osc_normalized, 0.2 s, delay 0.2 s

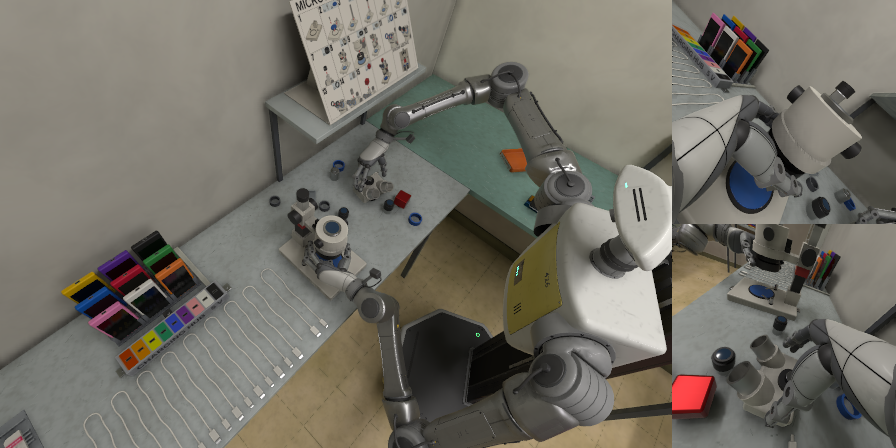R 592 -333 71, -20 17 -96, 59 81 2, 104, tips 9 -10 133, 25 112 135, 7 113 136, -11 43 71. L 634 13 128, 39 -89 -23, -91 -40 0, 92, tips 10 3 134, 26 -105 135, 7 -105 135, -11 -45 69. Base. Camera 501 492 995, 13 -54 -83, -94 -34 7

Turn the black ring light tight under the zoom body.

[0.000, 0.000, 0.000, 0.000, 0.000, 0.000, -0.99, 0.000, 0.000, 0.000, 0.000, 0.000, 0.000, 0.000, 0.000, 0.000, 0.000, 0.000, 0.000, 0.003, 0.000, -0.003, 0.014, 0.006, -0.213, -0.76, 0.000, -0.006, 0.000, 0.000, 0.007, 0.000, 0.000, 0.007, 0.000, 0.000, 0.000, 0.000, 0.000, 0.000, 0.000]
